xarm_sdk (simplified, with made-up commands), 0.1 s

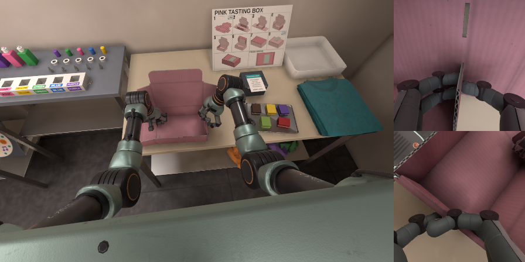R 559 -94 52, 1 39 -92, 73 63 28, 7, tips 0 -32 129, 12 -22 97, -12 6 148. L 603 120 14, 22 -12 -97, 4 99 -11, 0, tips 0 10 129, 12 -5 131, -12 -6 132. Base. Camera 119 -8 746, 49 -6 -87, -13 -99 0
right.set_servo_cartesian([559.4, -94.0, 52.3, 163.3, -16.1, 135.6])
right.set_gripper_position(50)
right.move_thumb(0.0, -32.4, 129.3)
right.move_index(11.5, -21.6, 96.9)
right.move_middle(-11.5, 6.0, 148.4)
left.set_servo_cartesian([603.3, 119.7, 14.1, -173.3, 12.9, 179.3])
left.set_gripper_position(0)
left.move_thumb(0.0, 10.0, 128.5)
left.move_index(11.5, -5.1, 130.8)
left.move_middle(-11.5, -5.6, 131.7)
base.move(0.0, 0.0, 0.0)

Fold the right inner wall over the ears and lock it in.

right.set_servo_cartesian([560.2, -95.3, 52.6, 158.2, -19.6, 138.2])
right.set_gripper_position(0)
right.move_thumb(0.0, -27.4, 127.3)
right.move_index(11.5, -13.6, 98.9)
right.move_middle(-12.5, 0.0, 146.4)
left.set_servo_cartesian([603.4, 119.9, 12.8, -173.2, 13.0, 179.5])
left.move_thumb(0.0, 0.2, 122.0)
left.move_index(11.5, 1.2, 127.9)
left.move_middle(-11.5, 4.2, 124.8)
base.move(0.1, 0.1, 0.0)
